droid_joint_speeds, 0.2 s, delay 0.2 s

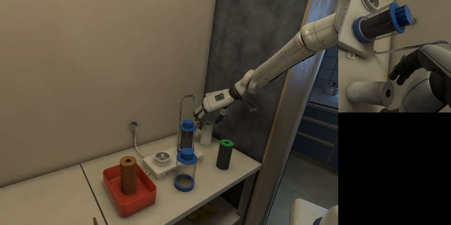R joints 45 21 107 53 43 -155, 591 -368 941, 31 -42 -86, 77 64 -3, 69, tips 21 21 176, 34 111 178, 9 111 178, -14 57 94, -31 55 84. Torso joints 496. Base. Camera 271 488 1326, 51 -78 -37, -82 -57 6

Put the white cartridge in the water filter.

[0.00, 0.08, 0.02, 0.15, -0.04, -0.16, 0.50, 0.000, 0.000, 0.000, 0.000, 0.000, 0.000, 0.000, 0.000, 0.000, 0.000, 0.000, 0.000, 0.000, 0.000, 0.000, 0.000, 0.000, 0.000, 0.00]
